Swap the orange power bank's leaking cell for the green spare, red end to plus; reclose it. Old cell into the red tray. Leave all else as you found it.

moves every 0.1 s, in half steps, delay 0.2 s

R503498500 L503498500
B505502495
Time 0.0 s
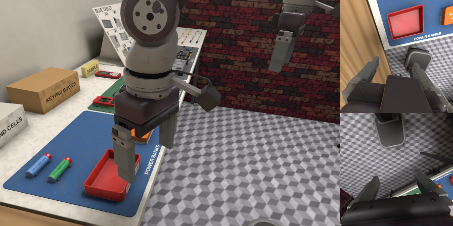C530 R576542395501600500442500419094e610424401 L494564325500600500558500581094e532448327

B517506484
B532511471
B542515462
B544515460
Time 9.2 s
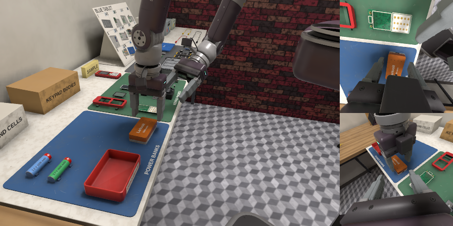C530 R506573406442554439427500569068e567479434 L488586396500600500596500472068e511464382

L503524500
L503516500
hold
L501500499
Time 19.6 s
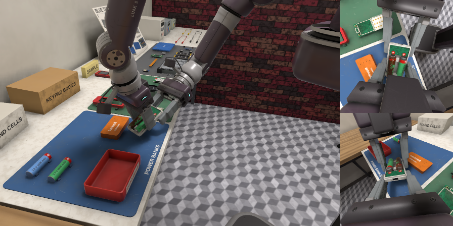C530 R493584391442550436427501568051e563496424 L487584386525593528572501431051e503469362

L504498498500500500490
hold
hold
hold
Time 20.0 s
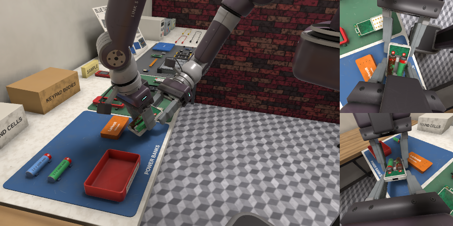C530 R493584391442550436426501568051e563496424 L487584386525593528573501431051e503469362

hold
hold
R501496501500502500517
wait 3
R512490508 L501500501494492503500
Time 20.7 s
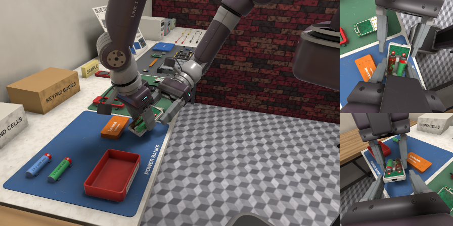C530 R493584391441550437427501568068e563496424 L487585386525593528572501431051e503469362

R528478526 L499508501485476508500
R545464546 L499514501478462512500
R555452564503500497500 L499518501472454515500
R555452564506500497500 L497518500471452517500
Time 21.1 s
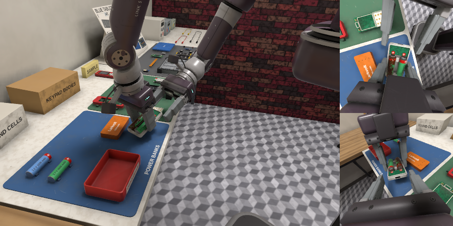C530 R498580396441550437427500569068e564490428 L486587386517596522582499443051e504468365

R545462552504500496500 L499518499471454514500
R531476534504500496500 L499520499475460513500
R516488518 L499524501483472509500
L499520501490484508500
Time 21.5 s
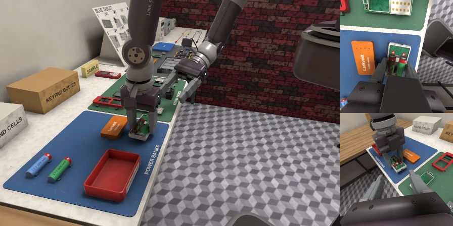C530 R507572408442554439428500569068e568478435 L486592386501600504597500476051e505468374

R504498501 L501512499494492503500
L503502500499496501517
hold
hold
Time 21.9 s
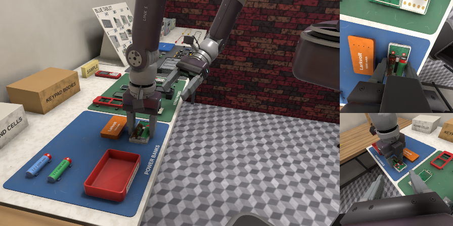C530 R508572408442555439428500569068e568477436 L485595386498600501598502481051e505471377

L503498500
hold
hold
hold
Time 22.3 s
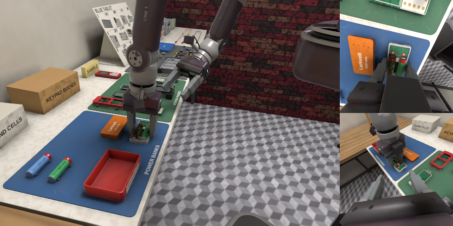C530 R508572408442555439428500569068e568477436 L485595386498600501598502481068e505471377

hold
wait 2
L503474500500500500508
L501452499500494500500
R503496500 L499456499500464500500
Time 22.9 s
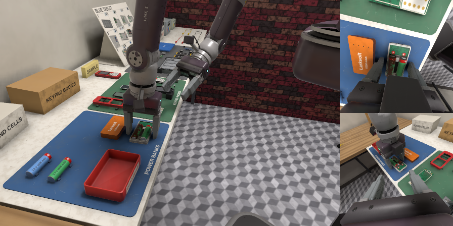C530 R507572408442555439428500569068e568477436 L485593386499600501598502481073e505469377

L497476497500430500500
L496488499500410497500
L496492499500404497500
L496494499500402500500
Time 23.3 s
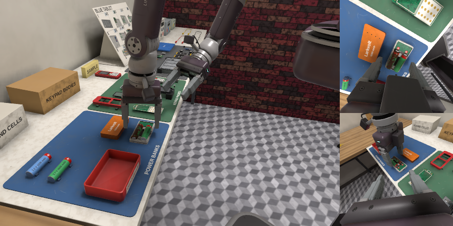C530 R508571408442555439428500569068e568477436 L484587386499600500597501525076e506464376

L496494499500402500500
L497496497500404500500
L497498497500408500500
L499502499500426500500
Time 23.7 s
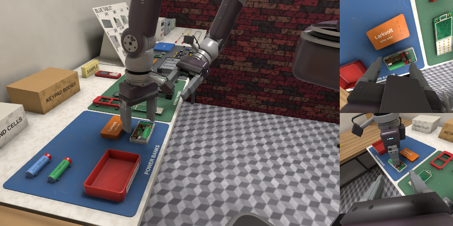C530 R507571408442555439428500569068e568477436 L483586386499600500557500582076e506464375

L499506499500450500500
L500506500500474500500
L500502500
hold
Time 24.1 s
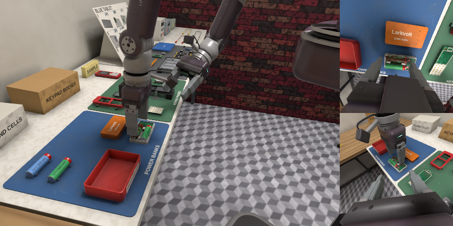C530 R507572408442555439428500569068e568477436 L482588385500600500519500598076e506465375

L503498500
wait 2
L503510500500498500500
L501518501
L503514500500498500500
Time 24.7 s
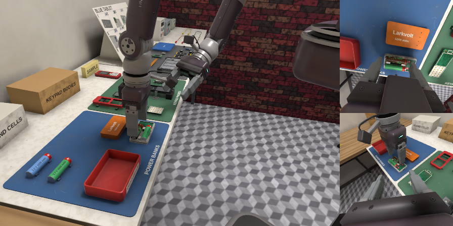C530 R507571408442555439428500569068e568477436 L482588385500600500519500598076e505466375

L501506501
hold
hold
hold
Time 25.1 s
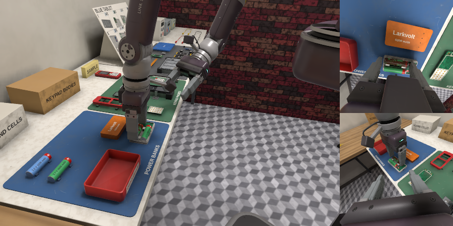C530 R507571408442555439428500569068e568477436 L482591386500600500518500598076e505469375

L503498500500500500481
hold
hold
hold
hold
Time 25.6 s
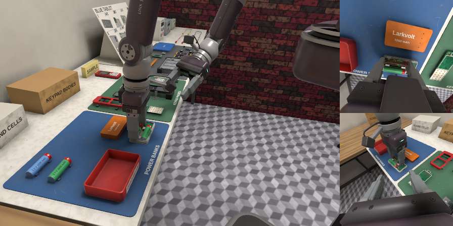C530 R507571408442555439428500569068e568477436 L482591386500600500518500598064e505469375

hold
L503468500500500500490
L501442493
L494446456
L487466416
L484484393500502500500
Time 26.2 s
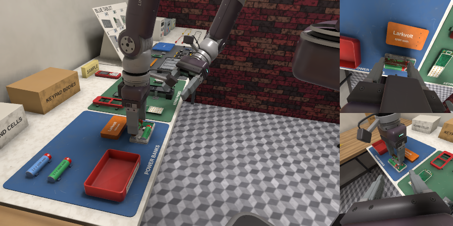C530 R508571408442554439428500569068e568477436 L481583382500600500518500598064e506461372

L482494386
L480498385
L483498388497502500500
L487500407
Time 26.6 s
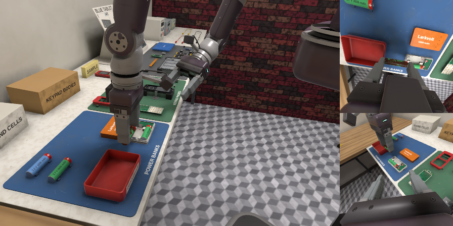C530 R507571408442555439428500569068e568477436 L477581359500600501519499598064e502459354

L490500431
R503498500 L494500462
L499502486
hold
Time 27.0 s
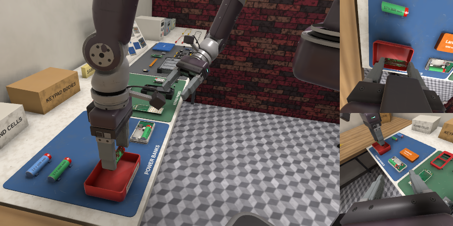C530 R507571408442555439428500569068e568477436 L474582344500600500520500598064e501460344

hold
hold
L500514500501504501500
L497530500501508501500
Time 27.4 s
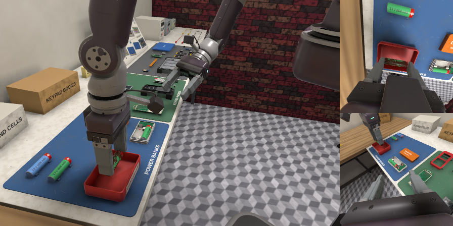C530 R507572408442555439428500569068e568477436 L474582343500600500520500598064e501460344

L497536500
L500532500
L503520500
L503506500500500500512
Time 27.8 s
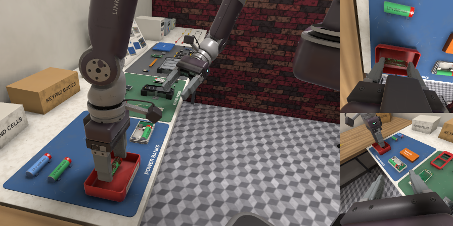C530 R507572408442555439428500569068e568477436 L473590343500600500523500597064e499467343

L503498500
hold
hold
hold
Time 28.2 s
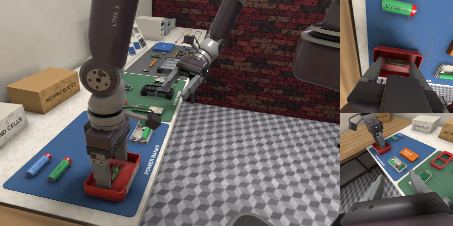C530 R507571408442555439428500569068e568477436 L473591343500600500523500597076e499468343

hold
L499472501
L487448502
L449458505499494501500
L411484508500486500500
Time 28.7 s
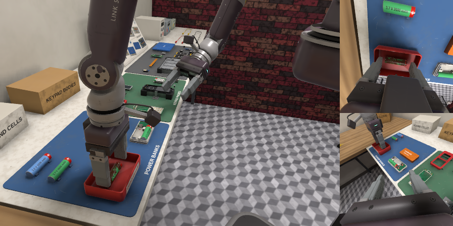C530 R507571408442555439428500569068e568477436 L472586343500600500523500597076e500464343

L390498511500484500500
R500500500500498500500 L391502509500486500500
L418512507499490501500
L449520505500492503500
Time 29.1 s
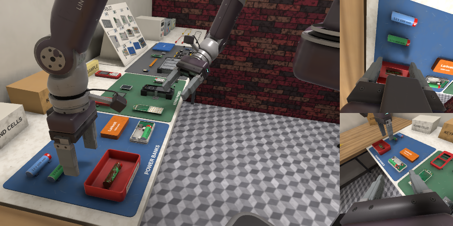C530 R507572408443555439427500569068e568477436 L451584345501600500513500599076e496473345

L478516504
L493506502
hold
L503500500
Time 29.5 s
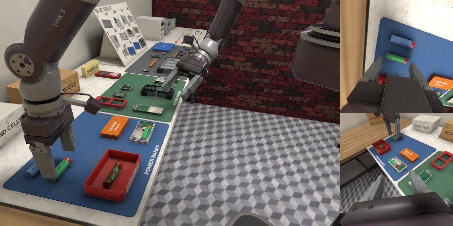C530 R507572408443555439427500568068e568477436 L443587346500600500510500600076e494482345

hold
hold
L501510501500514500500
L497522503500526500500
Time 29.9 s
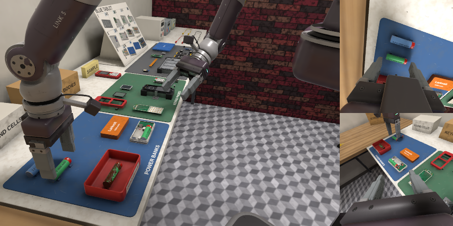C530 R507572408443555439427500568068e568477436 L443588346500600500510500599076e494482345

L499520501500520500500
L500508500
hold
hold
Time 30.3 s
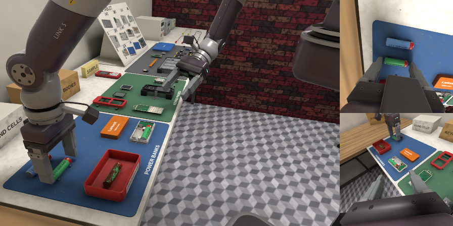C530 R507572408443555439427500568068e568477436 L443592346500600500522500597076e494487346

L503496500500500500481
L503498500
hold
hold
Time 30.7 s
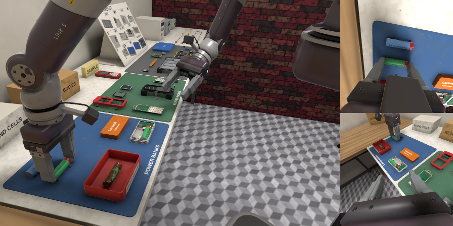C530 R507572408443555439427500568068e568477436 L443592346500600500522500597064e494487346

hold
L503498500500500500504
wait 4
L503468500500500500490
L509442505
L534444534
L567466563500500500500
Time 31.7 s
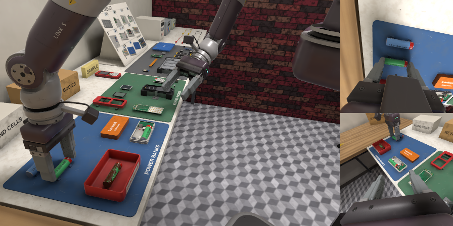C530 R507572408443555439427500568068e568477436 L443586347500600500522500597064e494481346

L583484581500498500500
L588494585500498500500
L589498586500498500500
L589500584
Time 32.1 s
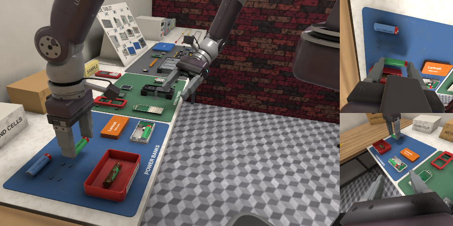C530 R508572408443555439427500568068e568477436 L456582360499600500522501598064e498468356

L589500584501498499500
L585500582
L568508565501498499500
L547518543
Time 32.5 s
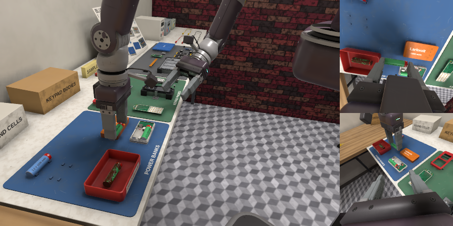C530 R507572408443555439427500568068e568477436 L476583380499600499520501598064e505462370

L525516523
L509508508
hold
hold
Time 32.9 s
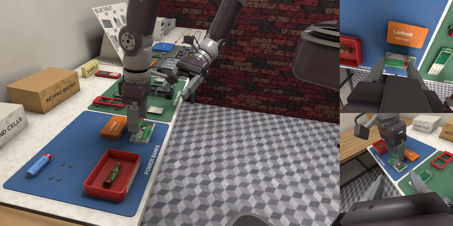C530 R507572408443555439427500568068e568477436 L483586386500600500520500598064e507464375

hold
L503514500
L501530501
L500526500501498501500
